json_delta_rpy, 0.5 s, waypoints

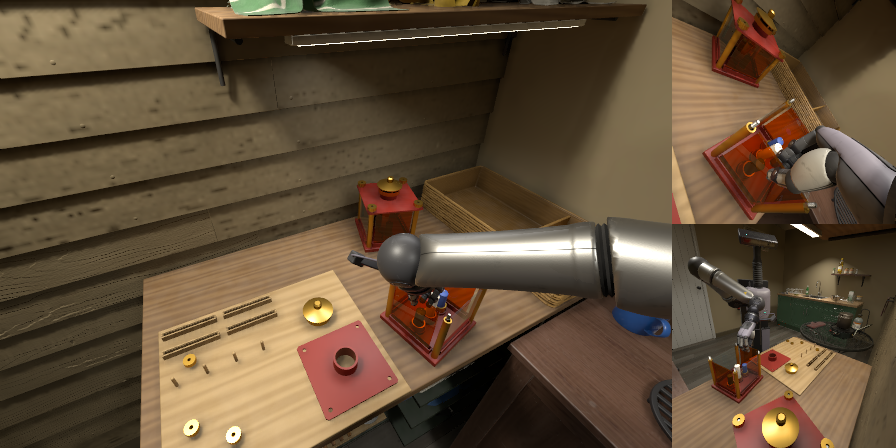R 497 -163 139, 0 -2 -100, 70 -71 1, 1, tips 13 32 105, 18 45 106, 4 46 105, -11 43 102. Base. Camera 137 -4 595, 79 -2 -61, -2 -100 0

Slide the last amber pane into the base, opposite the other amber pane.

{"arm": {"position": {"x": -0.8, "y": 0.2, "z": -0.9}, "grip": 0.00, "thumb": {"thumb_x": -0.4, "thumb_y": 4.8, "thumb_z": -1.2}, "index": {"index_x": -0.4, "index_y": -4.2, "index_z": -1.4}, "middle": {"middle_x": 0.0, "middle_y": -0.1, "middle_z": -0.1}, "ring": {"ring_x": 0.5, "ring_y": -1.6, "ring_z": -0.3}}, "base": {"forward": 0.0, "left": -0.1, "turn_left": 0.0}}
